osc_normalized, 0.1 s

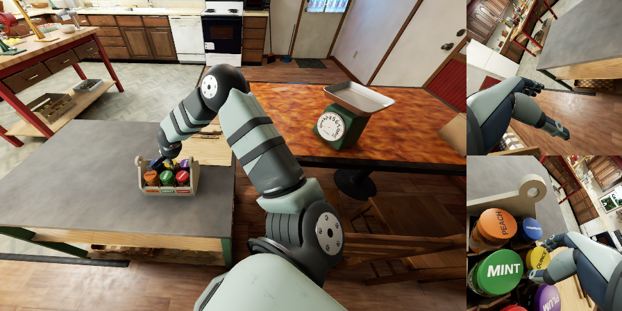R 596 -228 93, 0 -1 -100, 98 -21 0, 43, tips 14 11 105, 21 66 105, 5 66 105, -9 36 46. L 471 351 283, 0 0 -100, -100 0 0, 81, tips 13 10 103, 18 -89 104, 3 -89 105, -11 -90 102. Base. Head -50 48. Camera 105 -59 640, 43 -51 -74, -77 -64 0

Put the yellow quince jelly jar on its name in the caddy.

[0.000, 0.000, 0.000, 0.000, 0.000, 0.000, 0.28, -0.003, -0.069, 0.012, 0.006, 0.035, 0.006, 0.000, 0.034, 0.009, 0.000, 0.000, 0.000, 0.000, 0.000, 0.000, 0.000, 0.000, 0.000, -1.00, 0.000, 0.000, 0.000, 0.000, 0.000, 0.000, 0.000, 0.000, 0.000, 0.000, 0.000, 0.000, 0.000, 0.000, 0.000, 0.000, 0.000]
